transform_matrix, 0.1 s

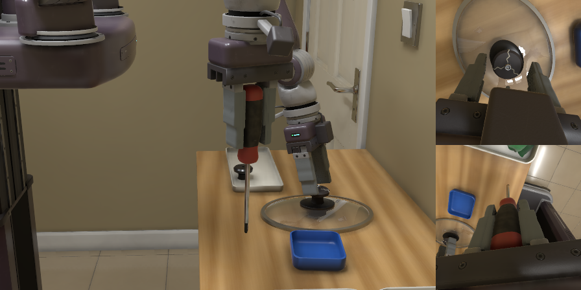R 336 -417 261, -1 0 -100, -90 -44 0, 30. L 500 -96 66, 22 -14 -97, -53 -85 0, 60. Base. Camera 266 -1125 476, 4 95 -31, 100 -4 0
right matrix: 0.439 -0.898 -0.007 0.336 -0.898 -0.439 0.005 -0.417 -0.007 0.004 -1.000 0.261; gripper: 0.030
left matrix: 0.818 -0.531 0.220 0.500 -0.512 -0.847 -0.141 -0.096 0.261 0.003 -0.965 0.066; gripper: 0.060
base: 0.000 0.000 0.000

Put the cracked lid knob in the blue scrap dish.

right matrix: 0.439 -0.898 -0.007 0.336 -0.898 -0.439 0.005 -0.417 -0.008 0.004 -1.000 0.261; gripper: 0.000
left matrix: 0.818 -0.532 0.218 0.499 -0.513 -0.847 -0.140 -0.096 0.259 0.003 -0.966 0.055
